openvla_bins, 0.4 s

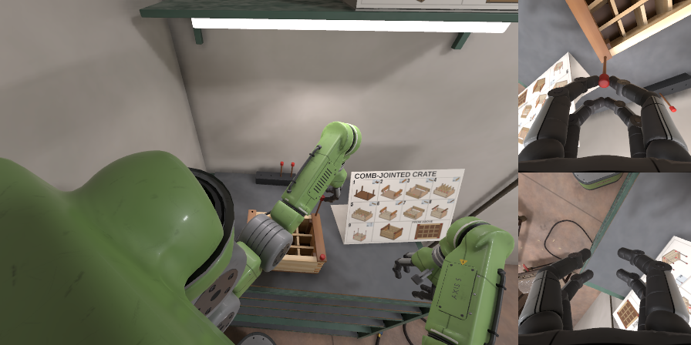R 439 312 597, 0 70 72, -45 -64 62, 38, tips 18 -27 147, 18 27 147, -18 26 147, -18 -26 146. L 224 70 714, 9 61 79, -83 -39 40, 9, tips 18 11 146, 18 -14 146, -18 -5 145, -18 5 145. Base. Head 50 46. Camera 812, 0 -70 -72

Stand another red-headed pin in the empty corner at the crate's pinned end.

128 128 128 128 128 128 77 128 128 128 128 128 128 128 128 128 128 128 128 128 132 131 128 128 128 0 128 131 130 128 123 131 128 124 131 128 132 131 128 128 128 128 128
